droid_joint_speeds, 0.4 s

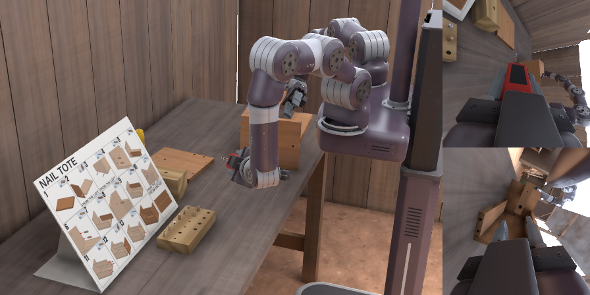R joints 51 86 16 44 -147 -110 -105, 335 -350 853, -14 98 -15, -56 5 83, 40. L joints 64 49 21 113 -117 -69 60, 316 291 931, 56 -76 -33, -20 -51 83, 46. Torso joints 726. Base. Camera -168 1684 1663, 32 -85 -42, -93 -36 0

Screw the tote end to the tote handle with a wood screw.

[0.13, 0.05, 0.03, 0.09, -0.07, -0.04, 0.49, 0.57, -0.14, 0.69, -0.02, -0.44, -0.64, -0.24, 0.56, 0.62, 0.000, 0.000, 0.000, 0.000]
